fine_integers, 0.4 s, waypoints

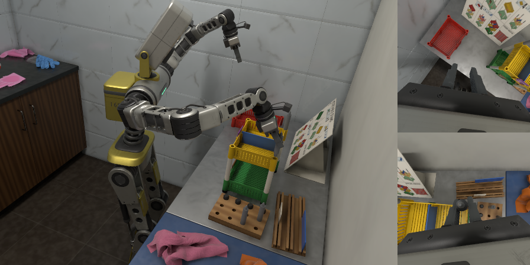R 601 -189 312, 57 1 -82, 3 -100 0, 19. L 406 332 440, 42 7 -91, 18 -98 0, 30. Base. Camera 399 -1223 936, -8 85 -52, 99 15 9
60099,-18904,31184,-29940,-403,-9359,1865,40647,33185,44020,-30210,-2712,-6687,2964,0,0,0

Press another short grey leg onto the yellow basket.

60099,-18904,30184,-29864,-354,-9371,0,40593,33164,44007,-30255,-2650,-6711,2964,-1,2,-1
